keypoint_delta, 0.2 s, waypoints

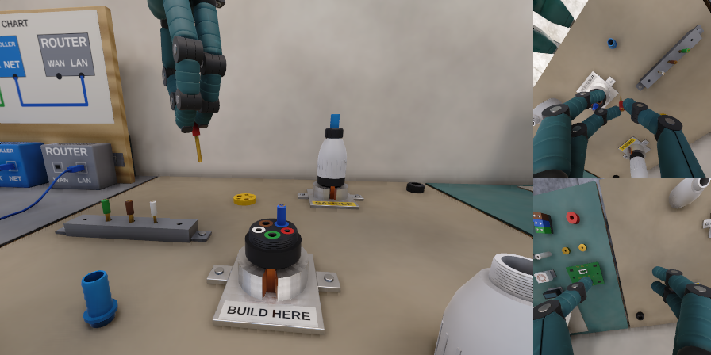R 341 -45 222, 1 100 -1, -97 1 23, 83, tips 0 -51 145, 12 49 147, -12 50 147. L -78 -4 239, 0 100 0, -56 0 83, 12, tips 0 10 145, 12 -31 146, -12 -8 144. Base. Head 6 14. Camera 1015, 0 25 97, 100 0 0

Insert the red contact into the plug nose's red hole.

R500500500t500500500i500500500m500500500 L549499481505501486497501510t500498498i500500500m500503499 B500500500
